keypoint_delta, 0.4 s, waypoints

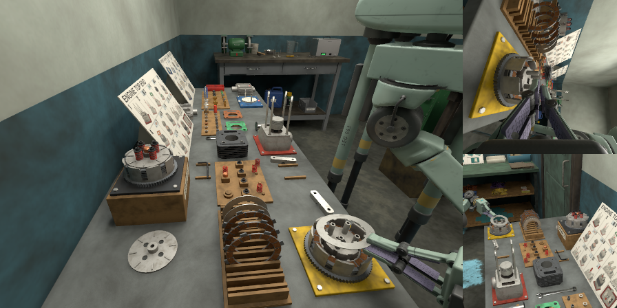R 262 335 254, -61 24 75, -14 -97 19, 1. Base. Camera 431, 0 51 86, 100 -1 0

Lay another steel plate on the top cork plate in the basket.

R500517500500494500501503498 B500500500
